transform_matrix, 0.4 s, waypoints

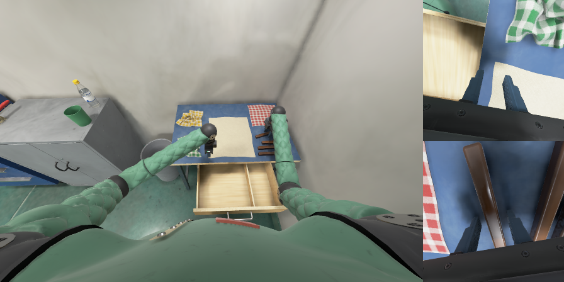R 784 -461 818, -1 0 -100, -97 -26 0, 45. L 599 -12 884, 1 1 -100, 100 -4 0, 34. Base. Camera 137 -6 1654, 58 -3 -81, -5 -100 0
right matrix: 0.260 -0.966 -0.005 0.784 -0.966 -0.260 0.004 -0.461 -0.005 0.004 -1.000 0.818; gripper: 0.045
left matrix: 0.041 0.999 0.005 0.599 0.999 -0.041 0.005 -0.012 0.005 0.005 -1.000 0.884; gripper: 0.034
base: 0.000 0.000 0.000

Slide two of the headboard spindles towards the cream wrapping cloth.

right matrix: 0.246 -0.969 -0.003 0.784 -0.969 -0.246 0.002 -0.462 -0.003 0.002 -1.000 0.817; gripper: 0.039
left matrix: 0.041 0.999 0.004 0.599 0.999 -0.041 0.006 -0.012 0.006 0.004 -1.000 0.883
